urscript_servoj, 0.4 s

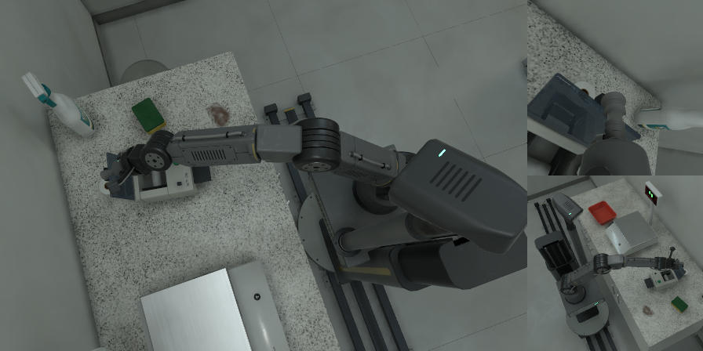R joints -67 42 3 64 33 18 79, 301 722 1067, 12 85 -51, 55 37 75, 40. Torso joints 419. Base. Camera -33 417 1983, 21 -8 -97, -33 -94 0
servoj([-1.1631, 0.7348, 0.0587, 1.1159, 0.5804, 0.3187, 1.3865])
rq_move(0)
set_torso([0.419])
set_base([0.000, 0.000, 0.0000])

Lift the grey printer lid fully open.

servoj([-1.1486, 0.6887, 0.0768, 1.1784, 0.5877, 0.3029, 1.3693])
set_base([0.000, 0.000, -0.0001])
